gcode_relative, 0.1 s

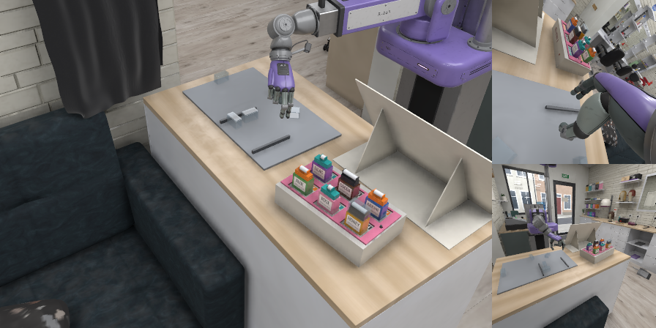R 623 -10 995, 10 0 -100, 49 87 4, 62, tips 15 9 122, 24 86 123, 6 86 123, -9 31 79, -18 32 70. Base. Camera 1454 959 1869, -44 -61 -65, -82 58 1

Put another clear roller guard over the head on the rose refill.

G91 G1 X-5.2 Y-3.7 Z-1.7 A-0.5 B-0.7 C3.9 S62.1
